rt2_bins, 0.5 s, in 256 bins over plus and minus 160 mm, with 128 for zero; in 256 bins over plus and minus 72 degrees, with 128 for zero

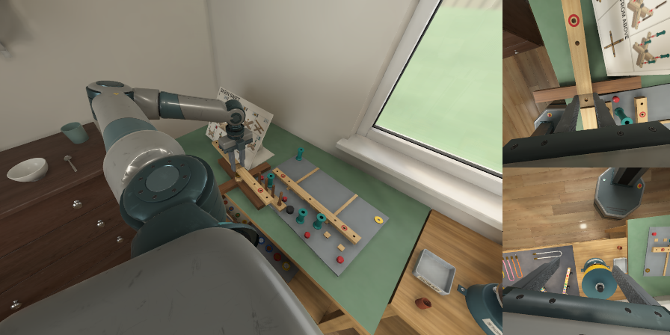R 604 -302 391, 0 0 -100, 0 100 0, 128. L 311 613 111, 0 0 -100, 99 12 0, 34. Base. Head 62 45. Camera 92 73 690, 33 62 -71, 88 -47 0

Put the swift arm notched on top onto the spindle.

0 128 128 128 128 128 128 0 128 129 120 128 128 128 211 128 128 128 128 128
